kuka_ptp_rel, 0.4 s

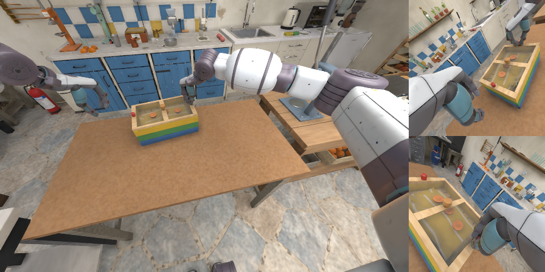R joints 105 39 -83 94 63 -57 31, 835 -66 157, 1 0 -100, 87 49 1, 3, tips 22 44 153, 30 65 153, 5 71 155. L joints 104 67 -73 108 75 -62 20, 740 320 241, 0 0 -100, -92 38 0, 36, tips 21 -30 153, 29 -86 154, 6 -86 154. Torso joints 449. Base. Head -12 50. Camera 204 -16 601, 63 -13 -77, -21 -98 0

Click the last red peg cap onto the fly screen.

R: PTP_REL {A1 0.09, A2 0.20, A3 0.31, A4 0.52, A5 -0.02, A6 -0.43, A7 0.17}
R: GRIP(0.0)
L: PTP_REL {A1 0.00, A2 0.15, A3 0.02, A4 0.24, A5 -0.04, A6 0.01, A7 0.11}
